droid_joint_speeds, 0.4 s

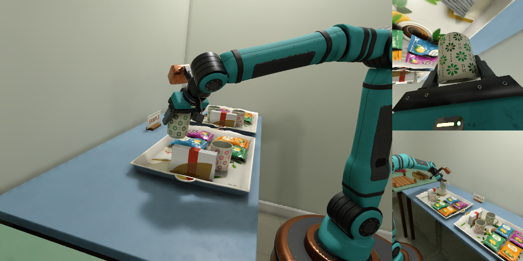R joints -24 4 104 -42 61 84, 737 164 152, 48 -42 -77, 67 74 1, 73. Camera 506 887 366, 21 -93 -31, -96 -25 11

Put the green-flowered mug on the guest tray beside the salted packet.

[0.02, 0.12, 0.11, -0.02, 0.08, 0.45, 0.42]
